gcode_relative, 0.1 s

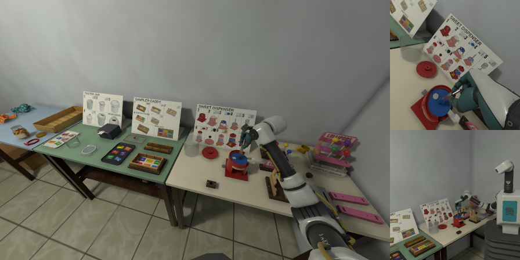R 518 -423 204, 2 11 -99, 98 -18 0, 3, tips 14 34 124, 17 59 125, 7 44 70, -10 40 62, -21 40 56. Base. Camera 90 -29 681, 78 -22 -59, -27 -96 0

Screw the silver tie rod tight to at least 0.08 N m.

G91 G1 X-0.3 Y-0.2 Z-0.4 A3.1 B-1.8 C-11.6 S0.0
M100 (thumb) 0.3 0.9 -0.6
M100 (middle) 0.0 0.1 -1.8
M100 (ring) 0.1 0.0 -1.8
